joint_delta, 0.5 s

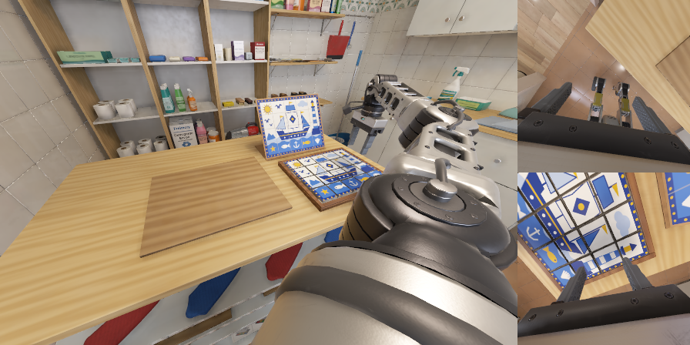R joints 89 99 -77 42 -97 99 -106, 166 -766 87, 3 3 -100, 75 -67 0, 66. L joints 129 39 -99 104 -57 98 -115, 377 145 246, 0 0 -100, 0 -100 0, 110. Torso joints 379. Base. Head -52 36. Camera 95 -69 388, 50 -64 -58, -78 -62 0

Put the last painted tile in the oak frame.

R466527765586410664849500 L500501498502500498500500 T501
